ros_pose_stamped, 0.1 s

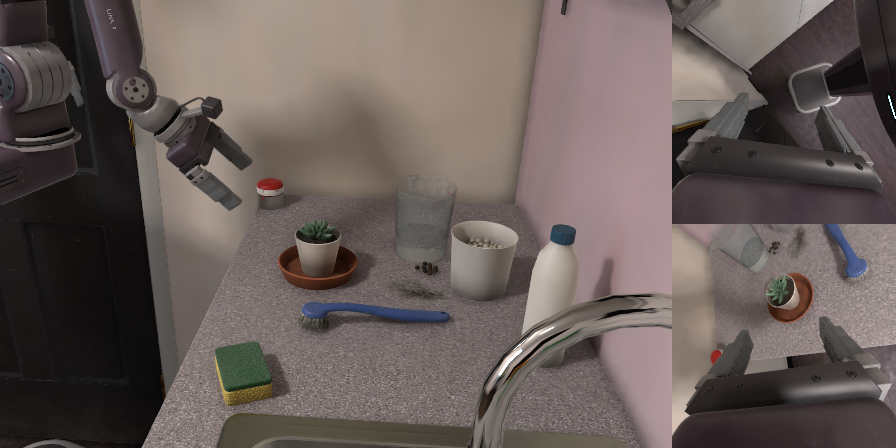R 159 -515 198, 46 -50 -73, -89 -31 -34, 94. L 300 25 237, -12 -42 -90, -88 46 -9, 94. Camera -681 -1048 563, 84 35 -41, 39 -92 2
right_pose: {position: {x: 0.1586, y: -0.5149, z: 0.1979}, orientation: {x: 0.724, y: -0.585, z: 0.362, w: 0.057}}
right_gripper: {position: 0.0940}
left_pose: {position: {x: 0.2999, y: 0.0248, z: 0.2373}, orientation: {x: 0.496, y: -0.839, z: 0.152, w: 0.162}}
left_gripper: {position: 0.0940}

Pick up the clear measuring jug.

right_pose: {position: {x: 0.1585, y: -0.5150, z: 0.1909}, orientation: {x: 0.724, y: -0.585, z: 0.362, w: 0.057}}
left_pose: {position: {x: 0.3000, y: 0.0249, z: 0.2303}, orientation: {x: 0.496, y: -0.839, z: 0.152, w: 0.162}}
